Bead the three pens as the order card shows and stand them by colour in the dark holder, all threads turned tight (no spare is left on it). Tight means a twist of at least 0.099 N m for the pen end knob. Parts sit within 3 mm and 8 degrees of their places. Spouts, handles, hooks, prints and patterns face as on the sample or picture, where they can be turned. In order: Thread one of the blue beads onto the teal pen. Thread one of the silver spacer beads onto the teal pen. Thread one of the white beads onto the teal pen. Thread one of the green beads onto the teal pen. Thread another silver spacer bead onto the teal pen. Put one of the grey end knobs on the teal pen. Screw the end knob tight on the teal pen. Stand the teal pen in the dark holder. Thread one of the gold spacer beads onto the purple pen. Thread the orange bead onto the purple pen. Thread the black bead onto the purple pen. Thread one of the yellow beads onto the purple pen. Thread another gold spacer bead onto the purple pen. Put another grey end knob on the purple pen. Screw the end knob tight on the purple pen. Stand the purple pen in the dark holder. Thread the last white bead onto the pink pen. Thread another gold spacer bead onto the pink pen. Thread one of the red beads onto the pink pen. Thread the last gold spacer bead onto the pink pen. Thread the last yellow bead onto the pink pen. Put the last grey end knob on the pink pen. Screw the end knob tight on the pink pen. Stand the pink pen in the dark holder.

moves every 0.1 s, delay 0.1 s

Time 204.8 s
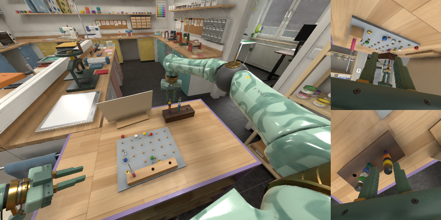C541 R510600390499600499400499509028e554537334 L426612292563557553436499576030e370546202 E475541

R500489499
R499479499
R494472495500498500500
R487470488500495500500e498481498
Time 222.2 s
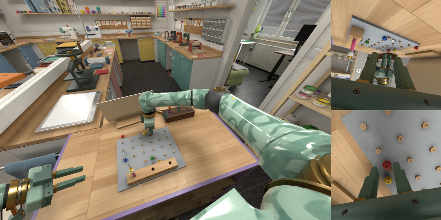C541 R482627352500600500508500400028e550557332 L426612292563557553436499576030e370546202 E475541

R497513498
R497517498
R499515499
R501510500
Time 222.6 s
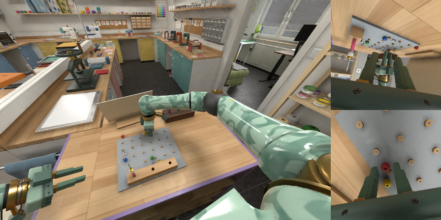C541 R481632352500600500508500400028e549560331 L426612292563557553436499576030e370546202 E475541

R501504500
R500501499
R500500499500499500472
hold
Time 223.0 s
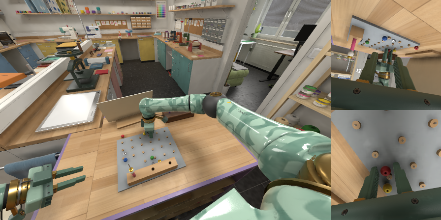C541 R481635352500600500508500400028e548562331 L426612292563557553436499576030e370546202 E475541

hold
hold
R500498500
R500491498
R499483495500498500500
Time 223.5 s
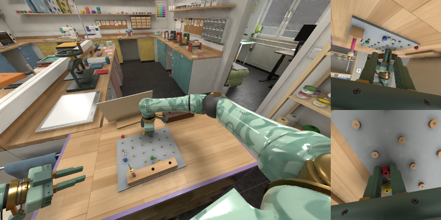C541 R481635352500600500509500400016e548562331 L426612292563557553436499576030e370546202 E475541

R497478484500493500500
R494477472500487500500
R492474463500482500500
R491471456499480500500
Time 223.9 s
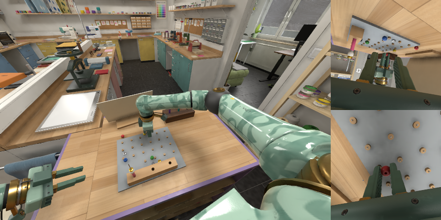C541 R480626345500600501519501402016e550557332 L426612292563557553436499576030e370546202 E475541

R491469454499479500500
R490469453499479500500
R490469453500478500500
R490469453500478500500
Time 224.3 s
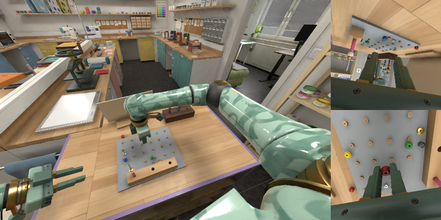C541 R476613326499600500548500412016e548551333 L426612292563557553436499577030e370546202 E475541

R490469453499478499500
R490469453499479499500
R491471456499480500500
R492473460500481500500
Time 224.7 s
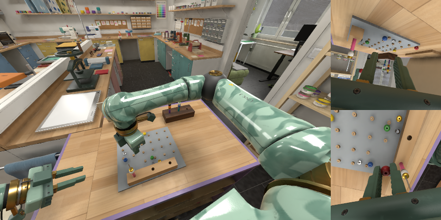C541 R472600306500600500573500432016e540542332 L426612292563557553436499576030e370546202 E475541

R494481470500486500500
R496490481499492500500
R499498491499496500500
R500501498
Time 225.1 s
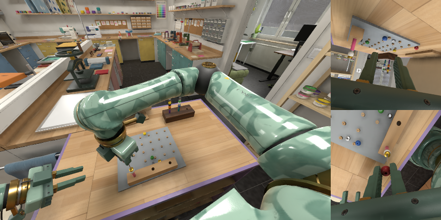C541 R470592293500600500586500449016e532536330 L426612292563557553436499576030e370546203 E475541

R500502500
hold
hold
hold
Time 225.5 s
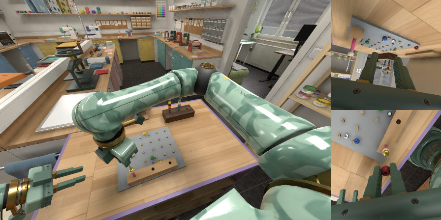C541 R469593293500600500586500450016e532536330 L426612292563557553436499576030e370546202 E475541

R503503502
R505506504
R504509503
R502510501
R500510499
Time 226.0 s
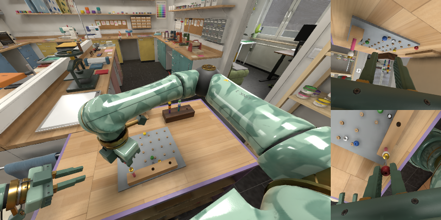C541 R471595294500600500586500450016e533538330 L426612292563557553436499576030e370546202 E475541

R500509499
R501510500
R501513500e501514500
R501520500
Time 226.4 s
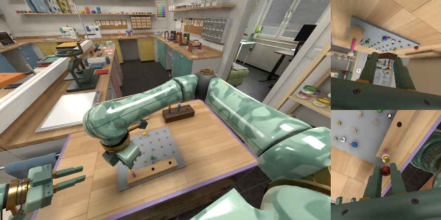C541 R471600294500600500586500450016e533542330 L426612292563557553436499576030e370546202 E475541

R501524500
R500518500
R500511500
hold
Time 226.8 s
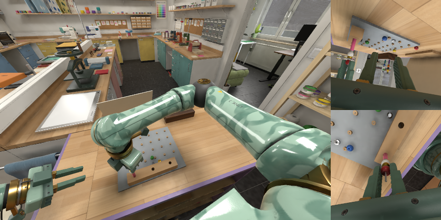C541 R471608294500600500586500450016e534549330 L426612292563557553436499576030e370546202 E475541

hold
hold
R501501500500500500510
R501501500500500500509
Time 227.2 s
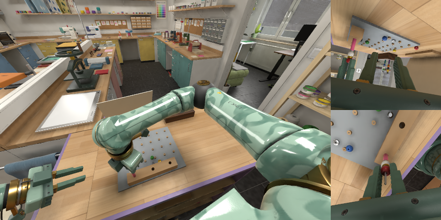C541 R471609294500600500586500450016e534550330 L426612292563557553436499576030e370546202 E475541

hold
hold
R501498501
R505496508
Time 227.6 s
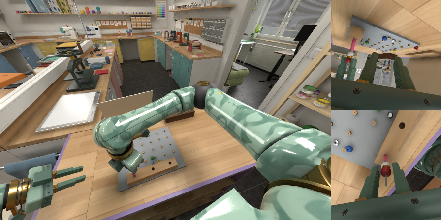C541 R471610294500600500586500450025e534550330 L426612292563557553436499576030e370546202 E475541

R510495515500499500500
R515500517500493500500
R518507516500485500500
R523514515501477500500
